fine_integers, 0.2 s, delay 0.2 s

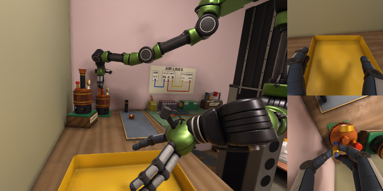R 682 -581 216, 0 0 -100, 22 97 0, 7, tips 0 -13 145, 12 16 147, -12 5 145. L 565 267 149, 81 -12 -58, -16 -99 -3, 126, tips 0 75 145, 12 -74 147, -12 -74 147. Base. Camera 640 551 361, -25 -95 -18, -97 25 6
68178,-58128,21587,-3516,-31175,-61,656,0,-1325,14477,1152,1598,14656,-1151,484,14457,56543,26663,14922,27345,-2431,14224,12610,0,7519,14542,1152,-7410,14652,-1151,-7410,14652,0,0,0

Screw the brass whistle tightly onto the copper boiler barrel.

68285,-58022,22129,8799,-30156,-65,561,0,-1208,14570,1151,1315,14662,-1151,614,14676,56456,26723,14964,27332,-2422,14227,12610,0,7520,14542,1151,-7410,14652,-1151,-7410,14652,13,1,3
